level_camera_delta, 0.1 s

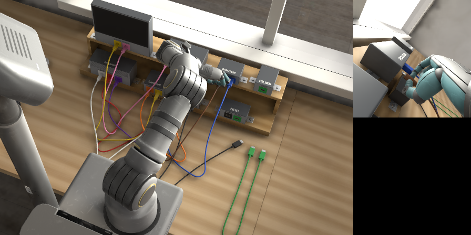R 190 1254 972, 39 92 4, 87 -36 -34, 0, tips 17 29 90, 16 47 91, 5 38 53. Base. Camera 2160, 3 83 56, 100 -4 0

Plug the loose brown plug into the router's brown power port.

R500501505500500500499t502517489i503483488m500500500 B500500500
